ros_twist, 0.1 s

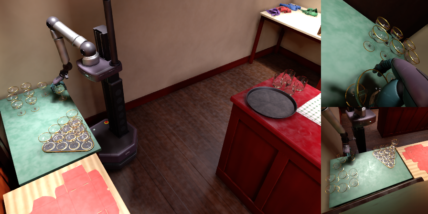R 263 -266 113, 0 0 -100, 92 -40 0, 81, tips 15 -2 125, 24 94 126, 6 94 125, -9 41 57, -21 40 52. Base. Camera 893 1605 1483, -53 -53 -66, -71 70 0

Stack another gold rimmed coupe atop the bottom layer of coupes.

twist: {linear: {x: 0.078, y: 0.165, z: 0.129}, angular: {x: 0.00, y: 0.00, z: 0.31}}
gripper: {position: 0.066}
thumb: {thumb_x: -0.012, thumb_y: 0.005, thumb_z: -0.001}
index: {index_x: 0.000, index_y: 0.000, index_z: 0.000}
middle: {middle_x: 0.000, middle_y: 0.000, middle_z: 0.000}
ring: {ring_x: -0.010, ring_y: 0.008, ring_z: -0.003}
little: {little_x: 0.000, little_y: 0.000, little_z: 0.000}
cmd_vel: {linear: {x: 0.000, y: 0.000}, angular: {z: 0.00}}
